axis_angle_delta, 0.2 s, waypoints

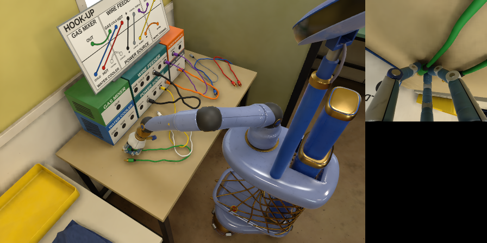R 617 343 819, 46 22 -86, -44 90 0, 11, tips 0 -20 150, 6 8 146, -7 8 147. Base. Camera -36 810 1911, 36 -53 -76, -85 -52 -4

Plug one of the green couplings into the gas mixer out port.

position: 0.0 0.0 2.9; rotation: 0.82 0.47 0.33 0.2; gripper: 3.2; thumb: 0.0 3.9 -2.6; index: -3.2 -2.3 -3.2; middle: 3.3 -2.3 -3.3
base: 0.0 0.0 0.0
